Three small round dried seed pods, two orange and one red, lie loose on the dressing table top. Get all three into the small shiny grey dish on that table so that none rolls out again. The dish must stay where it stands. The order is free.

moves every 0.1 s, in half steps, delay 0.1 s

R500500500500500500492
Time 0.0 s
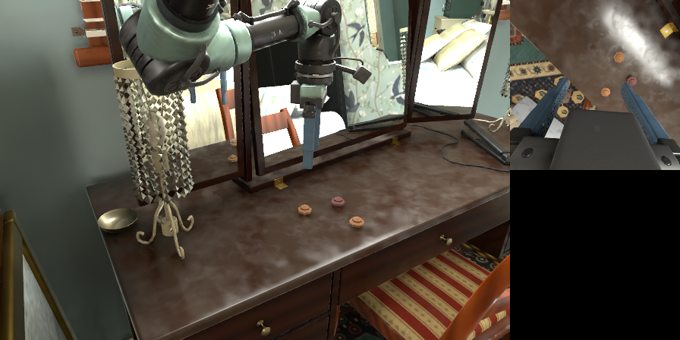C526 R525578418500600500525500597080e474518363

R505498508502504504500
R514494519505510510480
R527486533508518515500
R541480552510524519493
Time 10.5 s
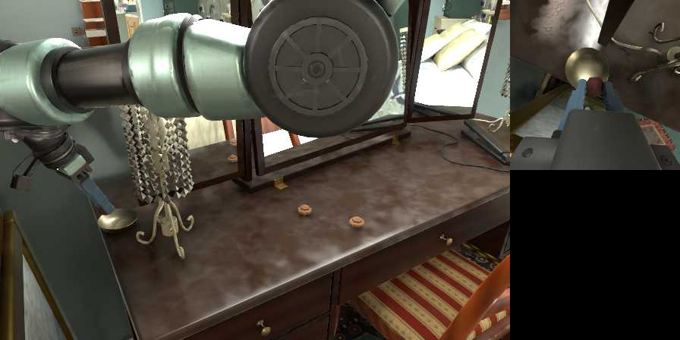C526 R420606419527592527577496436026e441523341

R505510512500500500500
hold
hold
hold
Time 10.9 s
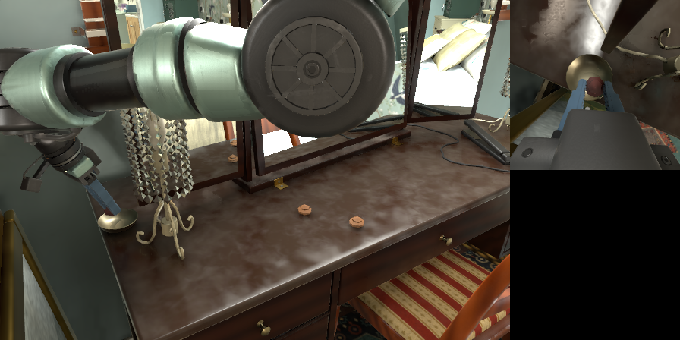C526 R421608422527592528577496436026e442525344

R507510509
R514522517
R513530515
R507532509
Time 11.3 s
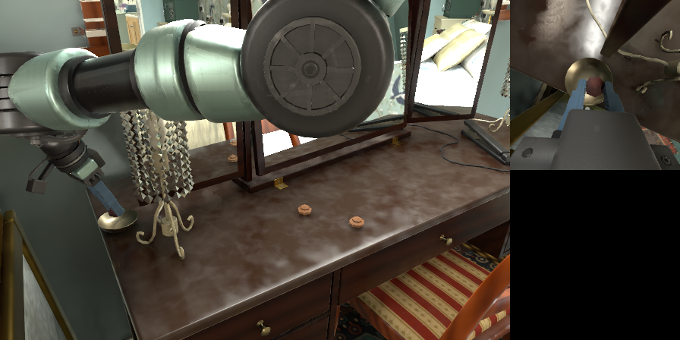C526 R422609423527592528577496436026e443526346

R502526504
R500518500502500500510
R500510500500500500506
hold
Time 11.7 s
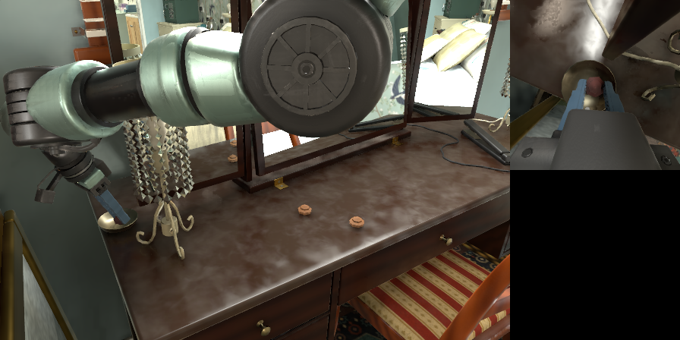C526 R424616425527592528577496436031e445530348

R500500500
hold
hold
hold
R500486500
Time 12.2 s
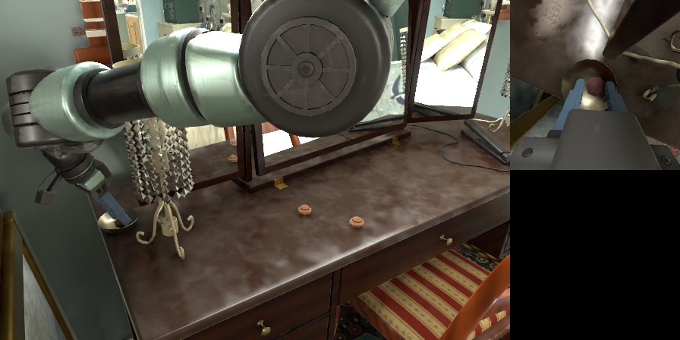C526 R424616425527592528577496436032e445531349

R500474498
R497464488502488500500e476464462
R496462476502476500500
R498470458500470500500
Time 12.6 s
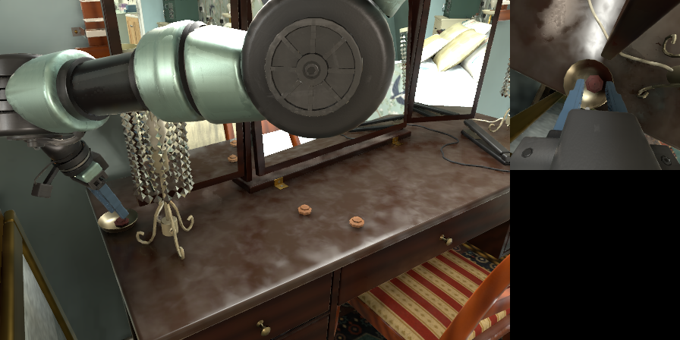C526 R423610423525592530581497441032e442526345

R501480446500466500500
R504486439500464500500
R510490437500464500500e489448425
R516494438502466500500e498442434
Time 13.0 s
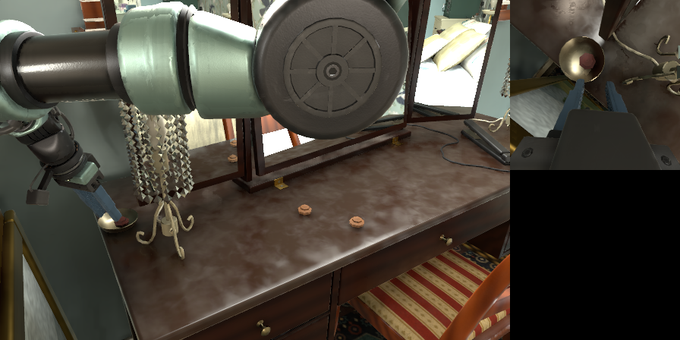C526 R423606411516592536593498464032e437517327

R520494436500464500500e503438443
R526494435500464500500e507434453
R532496435500464500500e511436465
R542498436500464500500e513448467
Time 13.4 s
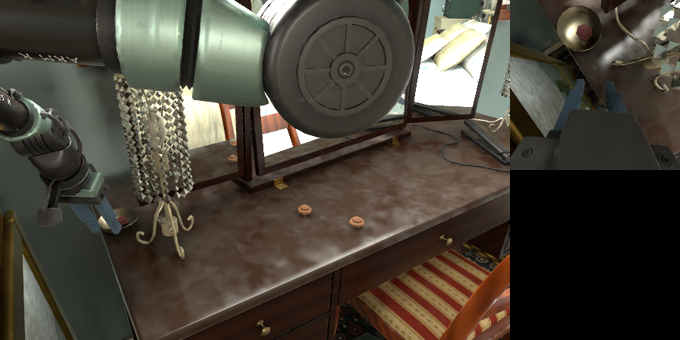C526 R428605397504592539600499491032e437502314

R550498439500464500500e513466452
R561498444500466498500e510510435
R568498451500466500500e509540423
R575500463500464502500
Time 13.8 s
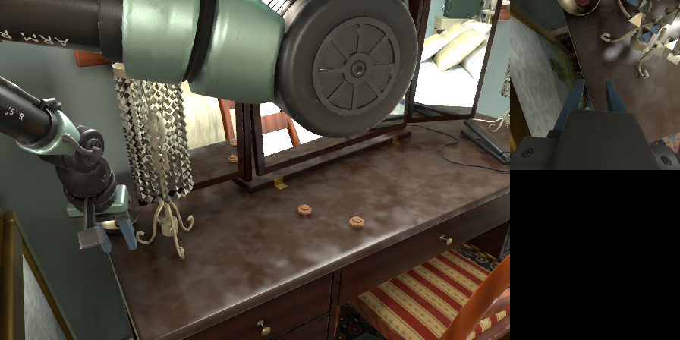C526 R440604383494592539598499517032e440496303

R586500476500464502500
R594500495502464500500
R597500511502466500503
R597500525500468502500e487600574
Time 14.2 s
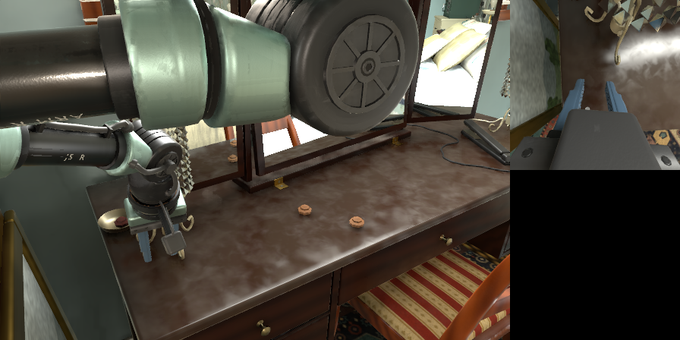C526 R457604379484591537592499540032e441513293

R596502537500470502505e491598611
R589504550500472500500e503592632
R584504558500476500504
R579504565500478502500
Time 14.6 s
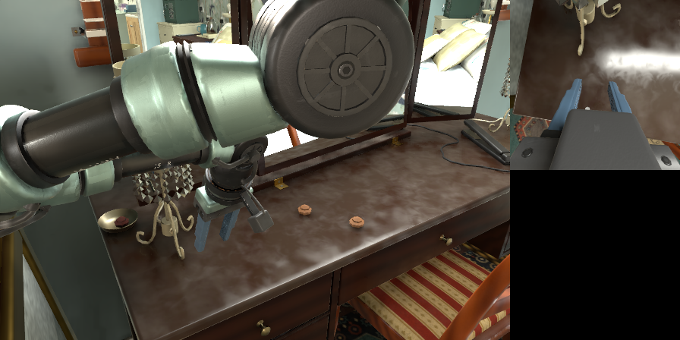C526 R481604389475591533579499562044e440534315

R575506569500480502504
R571506573500484500500e560548617
R570506578500486500504e565534608
R568506580500488500500e570526598
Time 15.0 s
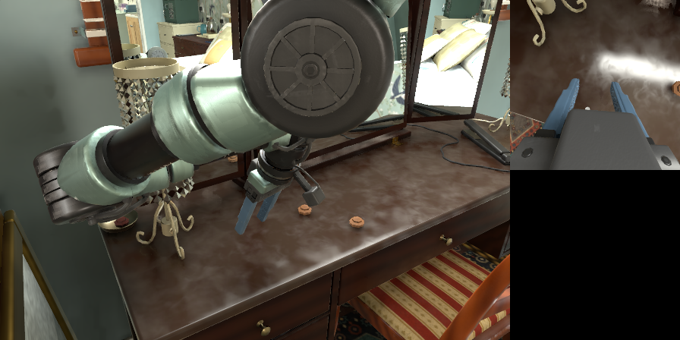C526 R497605405470591529569500572052e451550343

R568506580502490500500e571516588
R566506580502494500500e570506580
R566508580502496500500e571498573
R566508576502498500500e571494563
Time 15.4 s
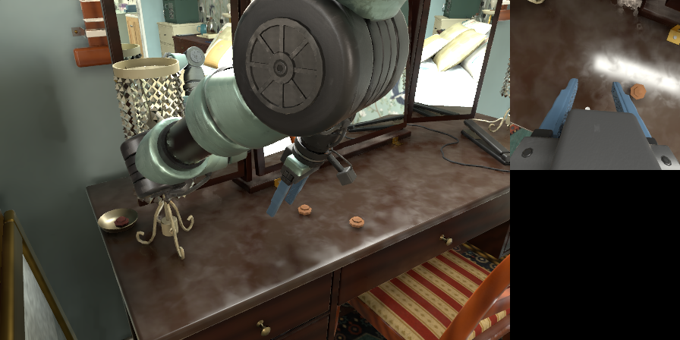C526 R510607420467591526564501577052e467554363

R563508566e568490554
R549506549
R531502533
R514500519
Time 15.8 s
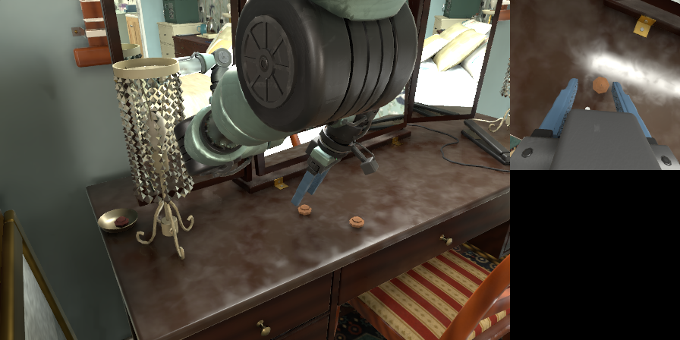C526 R524609434467591525562501578052e482552375

R505498508502500500500
R500498502
hold
hold
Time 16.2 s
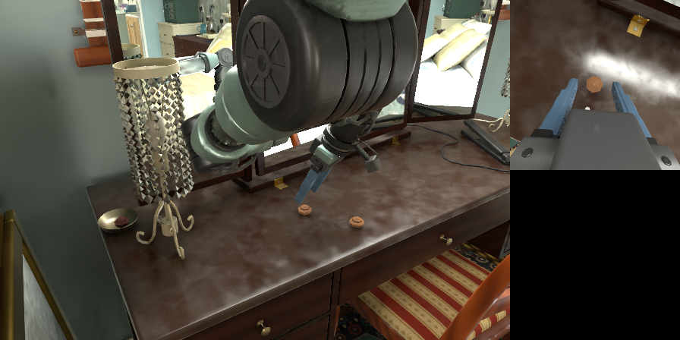C526 R525609436467591526562500578052e484552377

hold
R496514502500500500491
R494528505
R496536502
R500538500
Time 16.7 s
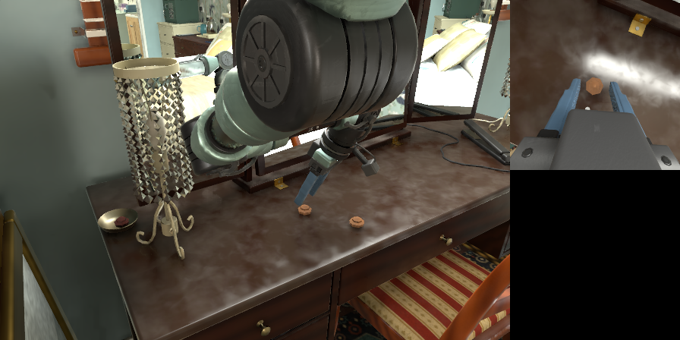C526 R525611436467591526562500578044e484553376

R500530500
R500520500
R500510500
hold
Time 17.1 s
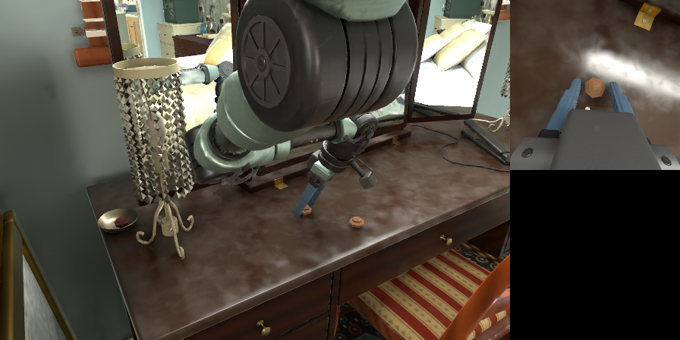C526 R524618436467591526562500578043e485555375

hold
R500500500500500500480
hold
hold
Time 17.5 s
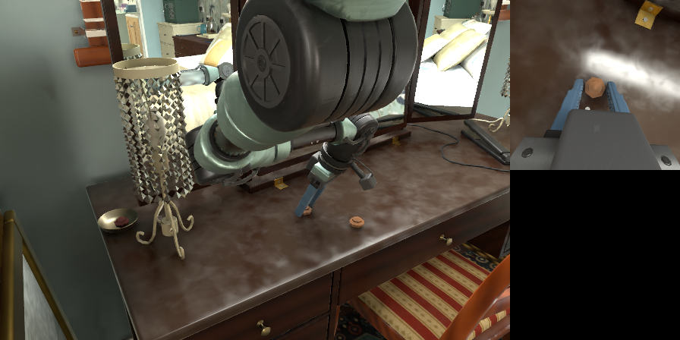C526 R524619436467591526562500578029e485555375

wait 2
R500498500500500500493
R500494500500500500504e494492505
R500480500
R500466500
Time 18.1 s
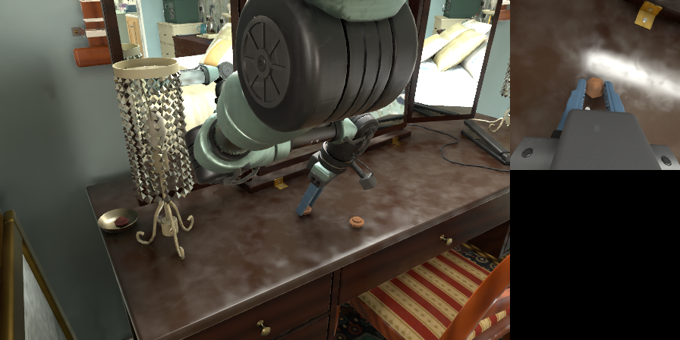C526 R524618436467591526562500578027e485555375

R500456500
R500458500
R500476500500500500500
R500492500
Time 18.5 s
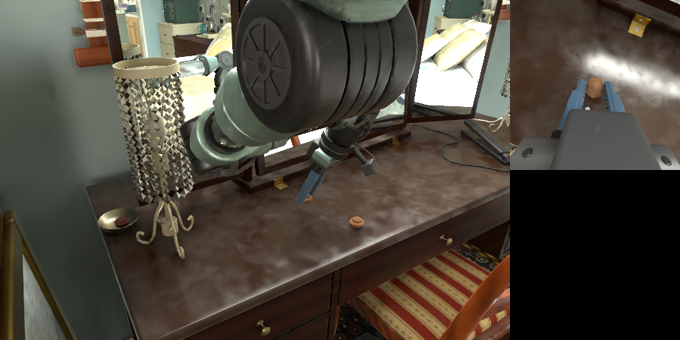C526 R525610436467591526562500578027e484552377

hold
hold
R487500487
R469498473e464502477
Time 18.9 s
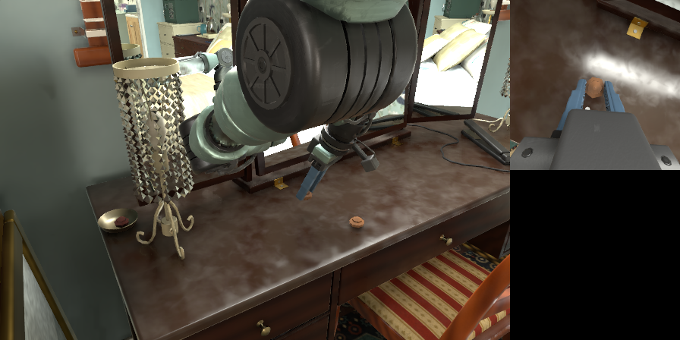C526 R525608436467591526562500578027e484552377

R449494453e444504461
R437492436e432510444
R432492422e427510433
R432492418498502500500e429504427
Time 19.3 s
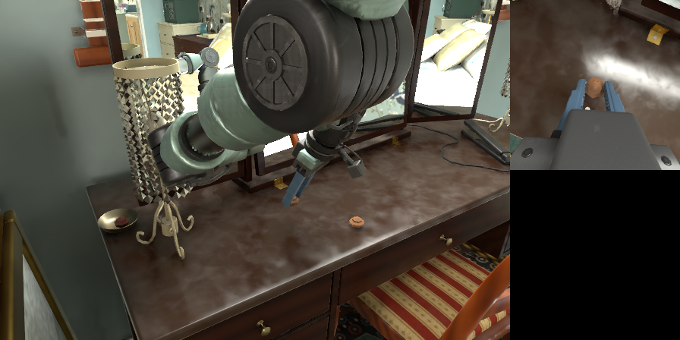C526 R514607427467591527563499578027e472553368

R432492416e432498420
R432494416498502500500e435492414
R430496418498504502500e437484408
R426496421498506502500e438472398
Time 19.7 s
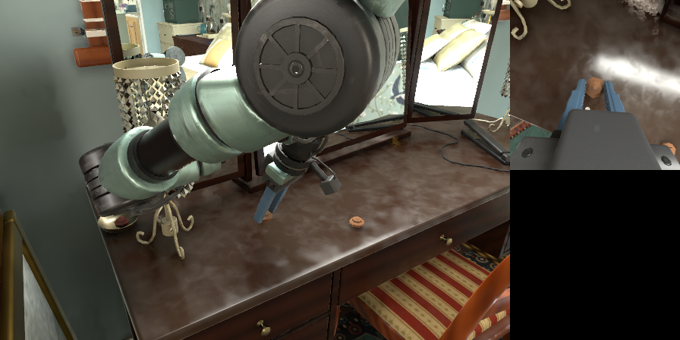C526 R500606409468591528564499577027e457553350

R424496425498508500500e443460389
R421496427498508500500e450448380
R417496434498508500500e459438373
R414496440500510500500e473428370
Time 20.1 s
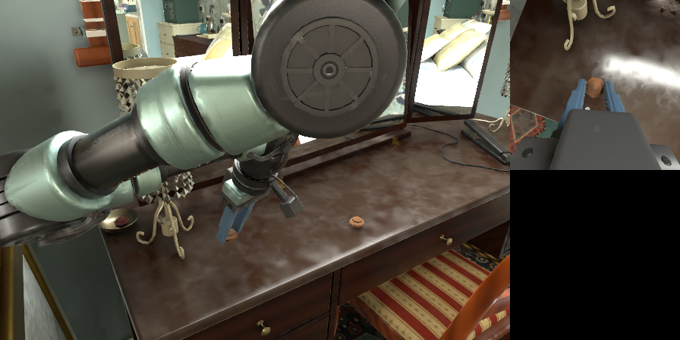C526 R483605392469591529568500573027e444544325

R406498447500512500500e488420373
R403498457500514498500
R399498470500516498500
R396498484500518500500
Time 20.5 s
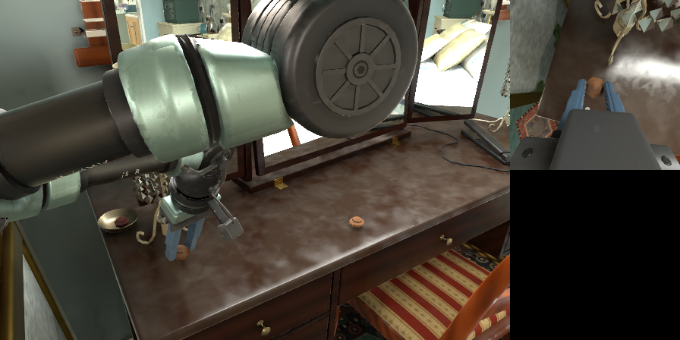C526 R463604380473591532575499566027e441528298

R396500500500520500500e504430476
R397500518500522500500
R403500540500524500500
R413500555500526500500
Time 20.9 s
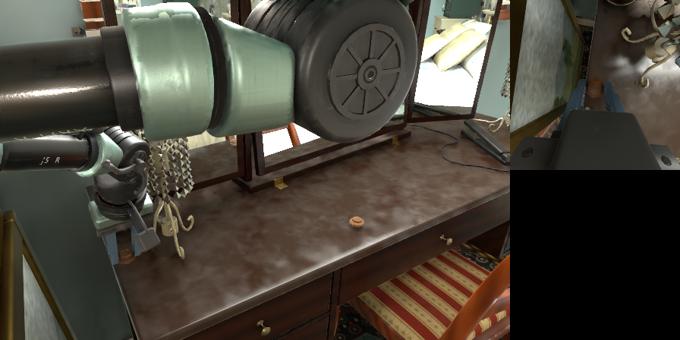C526 R442604379477591535583499556027e442513291

R425502572502530500500e479476572
R440502586502532500500e480490584
R455506595500532500500e484516586
R470506599500534500500
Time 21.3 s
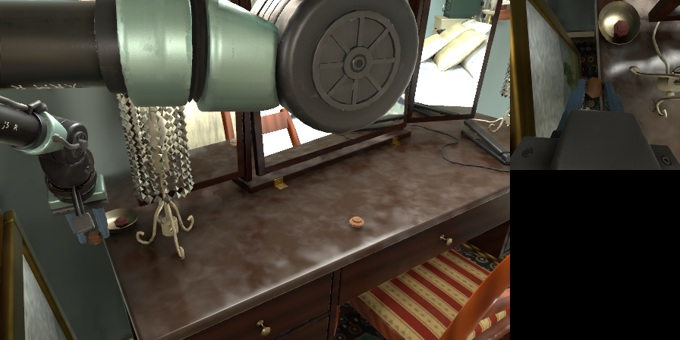C526 R424604392486591539593498538027e438508305

R483506596502536500500
R493510589502534500500
R500512580500532500500
R507514572500530500500e511538575
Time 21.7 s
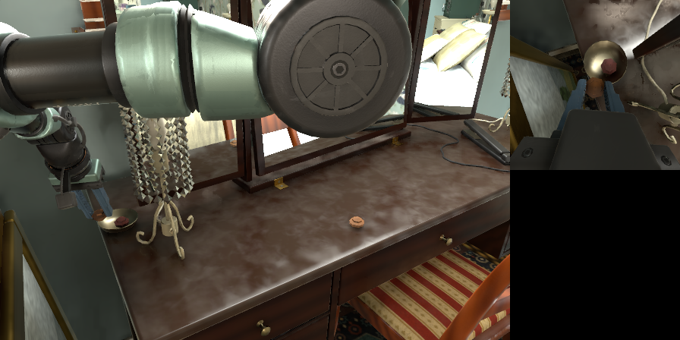C526 R418606416499591542600497510027e437518323

R510516561500528500500e516532565
R511518549500524500500e518532557
R509524529502518500500e514528539
R505526514502510500500
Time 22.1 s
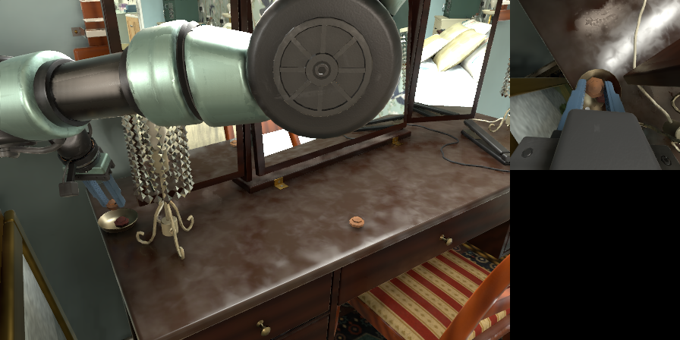C526 R420609430508591541599496488027e440526338

R501522506500504500500
R500516502
R502512498
R503508494
